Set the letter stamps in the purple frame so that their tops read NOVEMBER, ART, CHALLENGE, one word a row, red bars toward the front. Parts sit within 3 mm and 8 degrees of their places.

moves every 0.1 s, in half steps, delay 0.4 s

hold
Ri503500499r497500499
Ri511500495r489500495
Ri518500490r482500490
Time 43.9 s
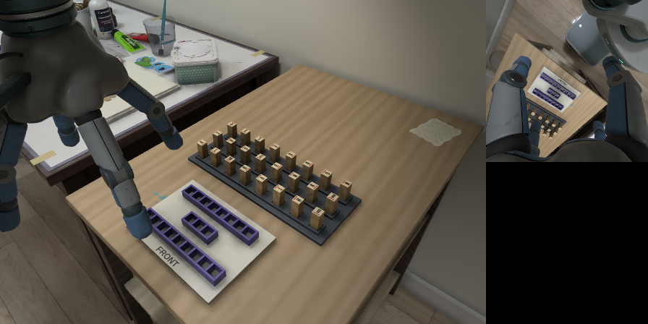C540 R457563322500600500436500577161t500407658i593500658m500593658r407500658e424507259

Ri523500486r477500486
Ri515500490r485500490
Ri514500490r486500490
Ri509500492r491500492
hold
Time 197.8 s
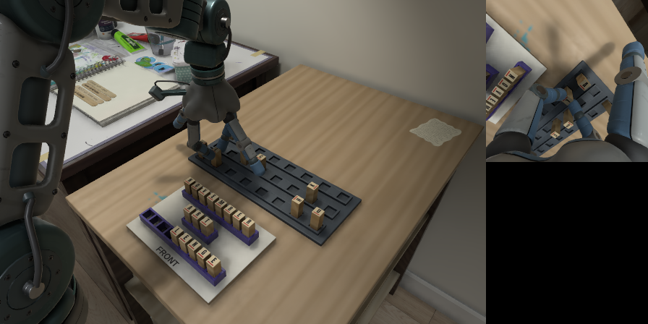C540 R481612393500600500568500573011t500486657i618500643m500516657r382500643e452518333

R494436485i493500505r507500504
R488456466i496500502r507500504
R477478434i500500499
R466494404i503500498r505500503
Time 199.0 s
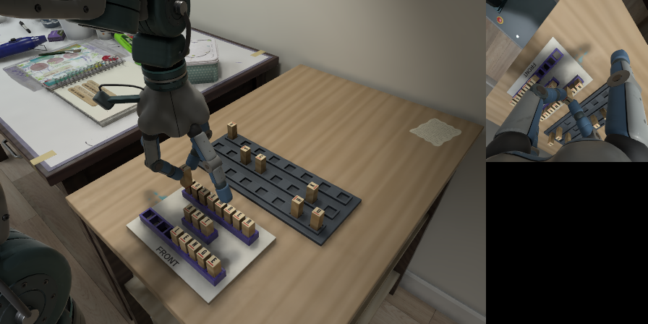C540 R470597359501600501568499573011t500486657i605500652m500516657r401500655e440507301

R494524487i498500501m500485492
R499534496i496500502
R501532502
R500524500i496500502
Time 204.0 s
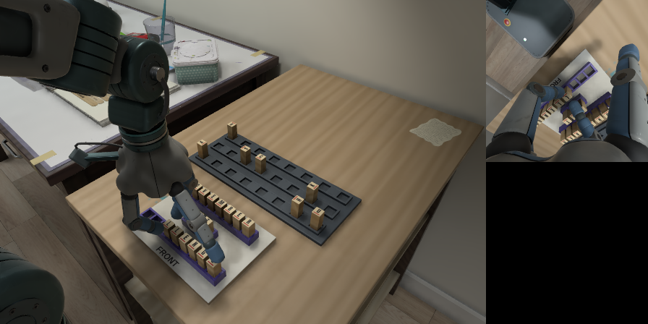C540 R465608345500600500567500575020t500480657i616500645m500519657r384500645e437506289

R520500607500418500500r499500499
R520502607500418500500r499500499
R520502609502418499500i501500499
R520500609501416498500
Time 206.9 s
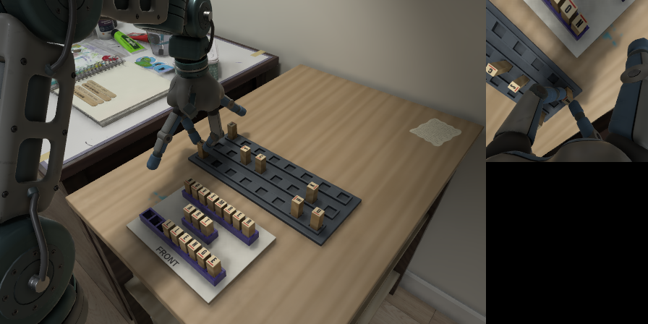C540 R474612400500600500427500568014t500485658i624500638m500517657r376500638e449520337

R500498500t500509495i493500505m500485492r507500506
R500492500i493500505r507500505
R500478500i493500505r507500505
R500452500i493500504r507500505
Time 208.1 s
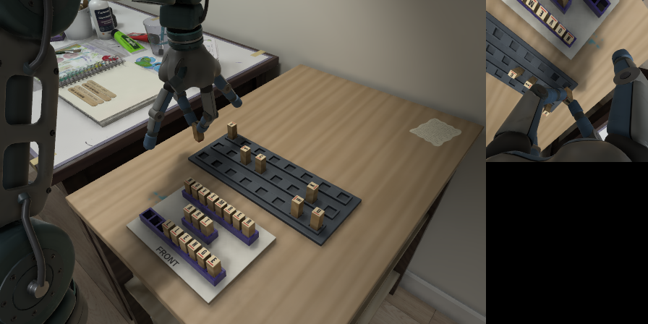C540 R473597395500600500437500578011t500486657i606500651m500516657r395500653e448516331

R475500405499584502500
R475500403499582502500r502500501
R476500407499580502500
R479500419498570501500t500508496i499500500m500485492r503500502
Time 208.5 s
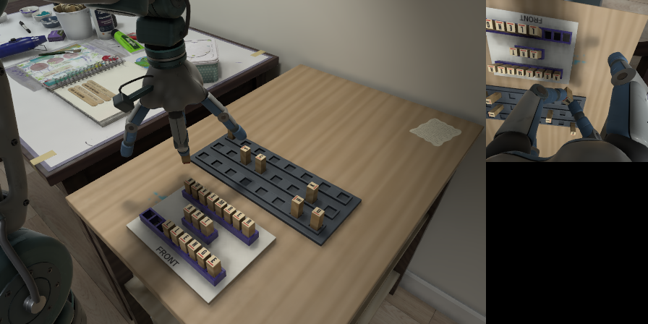C540 R468597376501600500491500600011t500486657i600500654m500516657r394500652e443509314

R484500436498556501500
R490504459499536502500
R493512477499520502500r500500499
R497524490498510501500
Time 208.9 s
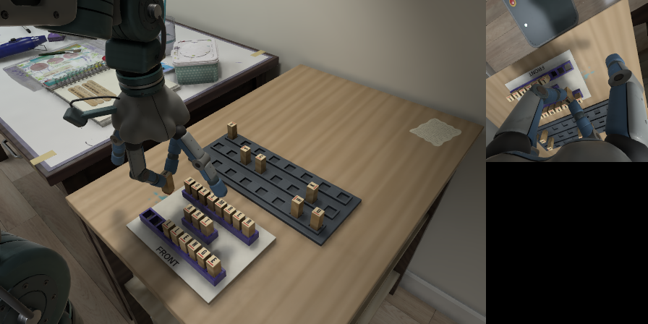C540 R462597356500600501548499588011t500486657i598500656m500516657r396500653e438506295

R499534496
R499532498r504500502
R500524500
R500512500
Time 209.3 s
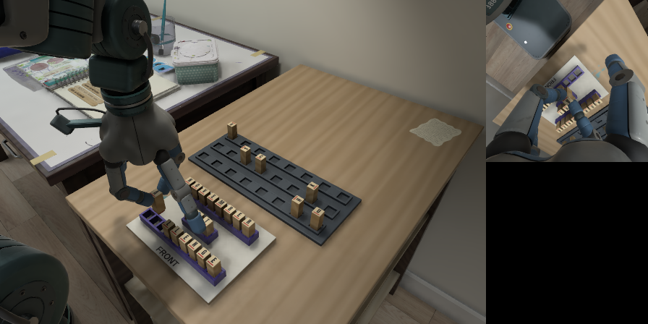C540 R460598348500600500568500573011t500486657i597500656m500516657r398500654e435506286

hold
R500500500
hold
Rt500508497i507500497r496500498
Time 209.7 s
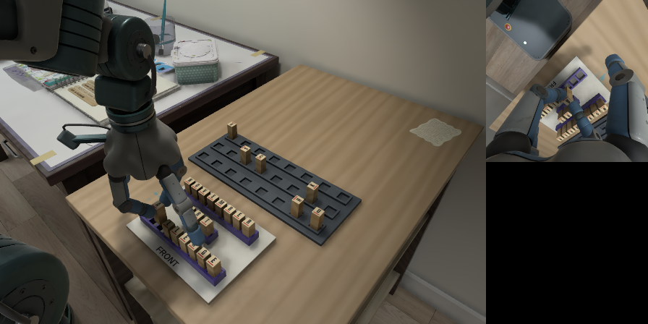C540 R460604348500600499569500573011t500486657i597500656m500516657r401500655e436506289

Rr493500496
Ri507500497
Ri507500496r493500496
Ri506500496r494500496
Ri506500496r494500496
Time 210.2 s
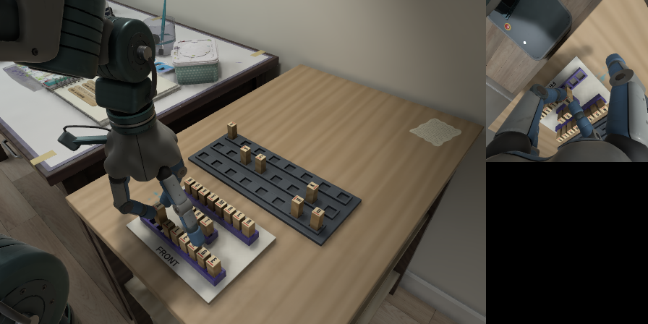C540 R460605348500600500568500573011t500486657i600500654m500516657r400500655e436506289

Ri506500496r494500496
Ri506500496r494500496
hold
hold
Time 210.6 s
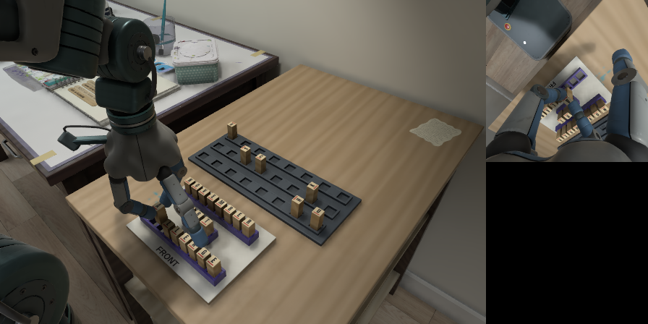C540 R460605348500600500568500573011t500486657i608500650m500516657r392500650e436506289

R500502500
R500506500
R500510500
R500512500
R500512500
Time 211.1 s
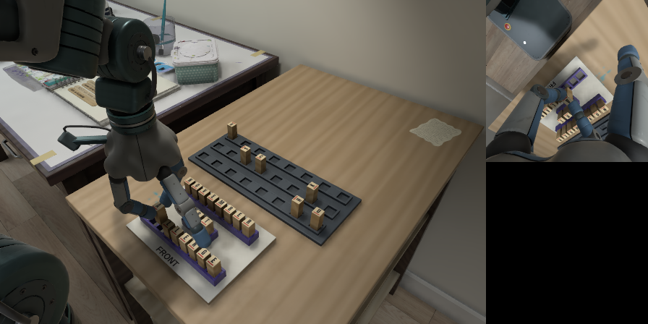C540 R460605348500600500568500573011t500486657i614500646m500516657r386500646e436506289

R499512498
R499512498
R500512500
R500510500
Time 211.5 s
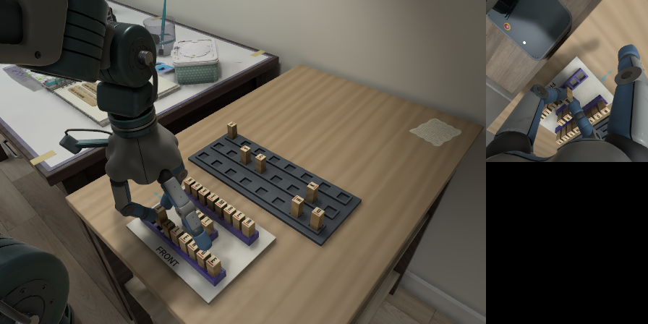C540 R460606348500600500568500573011t500486657i614500646m500516657r386500646e436506290

R500510500
R500512500502500499500
R500510500
R500506500
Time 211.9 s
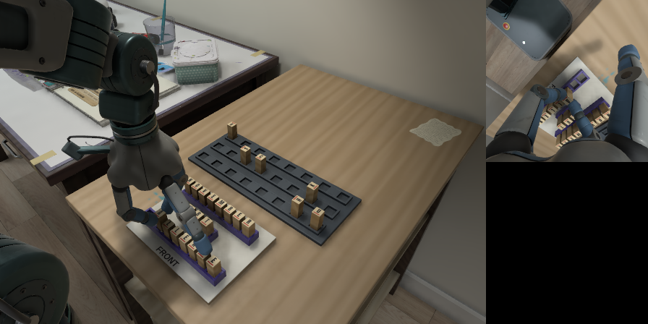C540 R460609348500600499568500573011t500486657i614500646m500516657r386500646e437506291

hold
hold
hold
Rt500505497i504500497m500490495r496500497
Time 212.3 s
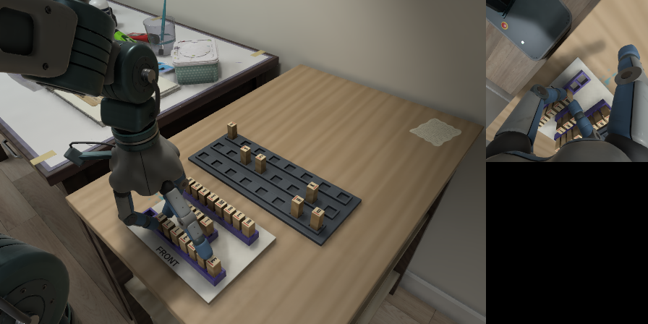C540 R460611348500600500568500573011t500486657i614500646m500516657r385500646e437506292

Rt500501499i501500499m500498499r499500499
Rt500498500i499500500m500502500r501500500
Rt500497500m500504500
Rt500497500i499500501r501500501
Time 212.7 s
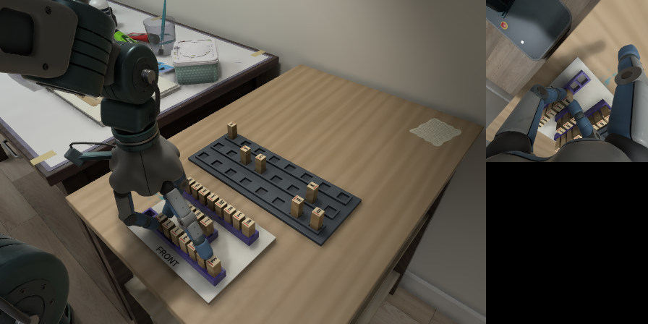C540 R460611348500600500569500573011t500486657i614500646m500516657r385500645e437506292

Rr501500501
R500496500m500499500
R500486500m500499500r501500501
R504474501500504500500t500498500i501500499r499500500
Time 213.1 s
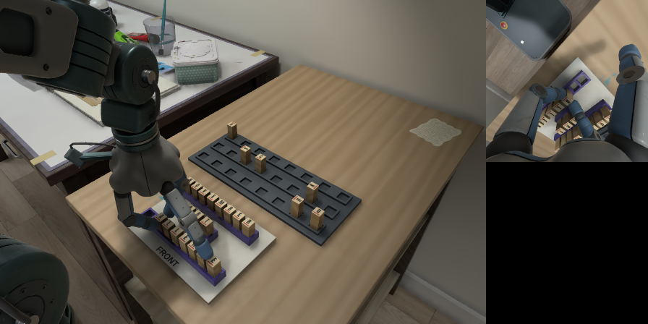C540 R460612348500600500568500573015t500484657i614500645m500518657r385500645e437506292

R519466501500514500500i505500496m500501500r495500496
R541468505500530500500i507500495r493500495
R571482509500554500500i507500495m500501501r493500494
R593494513500574500500i505500496e537504542
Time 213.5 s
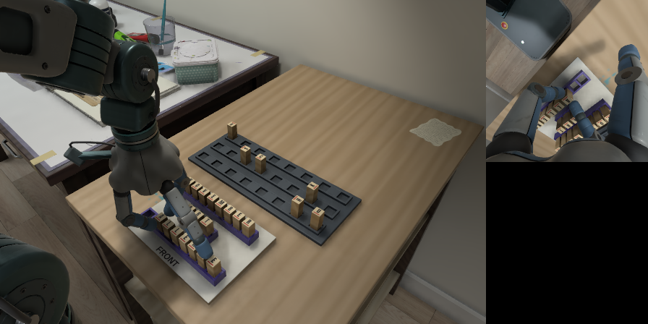C540 R460610348500600500568500573018t500482657i615500646m500519657r385500645e437506292

R603500512500582500500
R607500511500584500500r499500499
R606500514500584500500i501500499r499500499
R606502514499582498500
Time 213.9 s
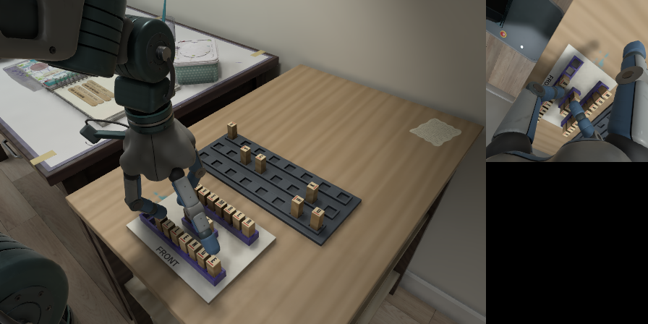C540 R469604349500600500583500556021t500480657i621500641m500519657r379500641e438506293

R606500514501582498500
R599500513501578498500
R584500511499566498500
R565502509499552498500
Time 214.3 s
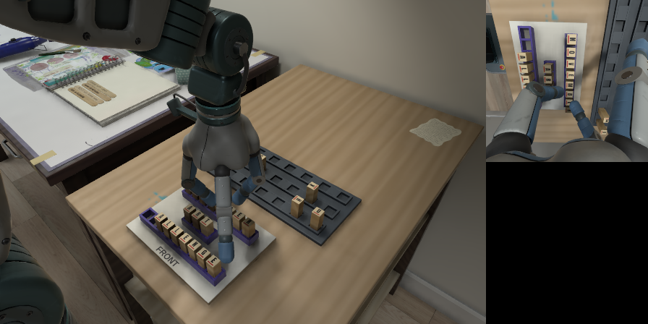C540 R491604352499600500600501498021t500480657i623500639m500520658r377500639e448508303

R543508506501534498500
R524510504501518498500
R509506502
hold
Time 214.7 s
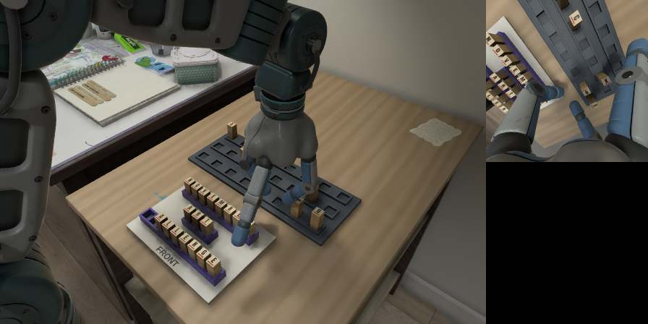C540 R511604354499600500584501445021t500480657i624500639m500520658r376500638e460513312

hold
R506512507
R512524511
R509530510
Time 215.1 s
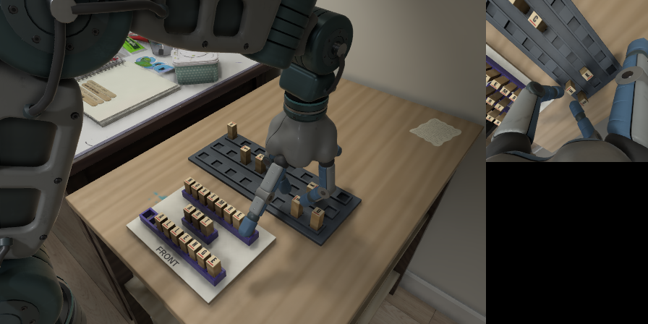C540 R518606355499600500573500432021t500480657i624500639m500520658r376500638e464516315

R504524505
R501514502
hold
hold
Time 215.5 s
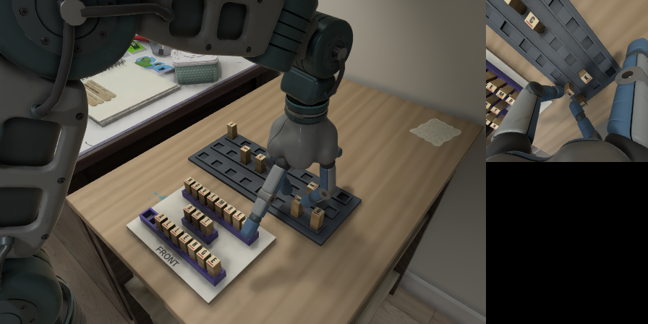C540 R519608356500600500573500432021t500480657i624500639m500520658r376500638e465517316

hold
Rt500505500m500494500
hold
Rt500505500m500494500
